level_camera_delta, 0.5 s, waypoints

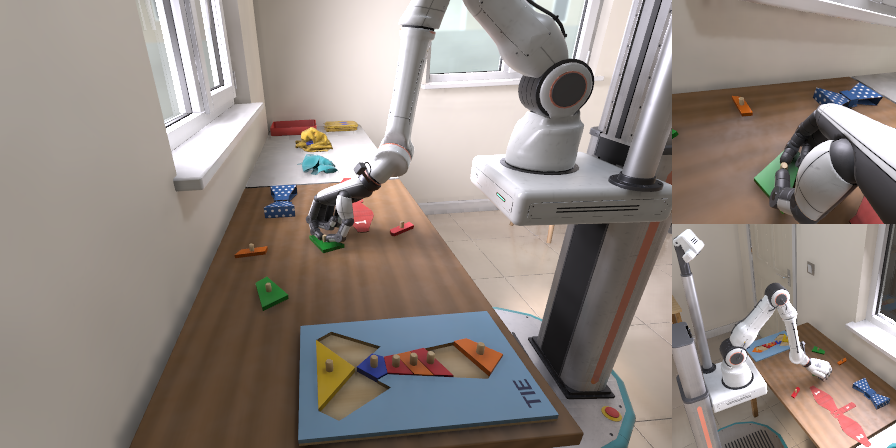R -49 465 860, -26 91 -33, -78 0 63, 0, tips 24 50 155, 26 79 158, 9 61 105, -14 57 94, -31 55 85. Base. Camera 476, -2 43 90, 100 4 0

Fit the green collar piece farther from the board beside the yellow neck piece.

R500477500t501507496i501494496m500500492r500501493l501502493 B500500500
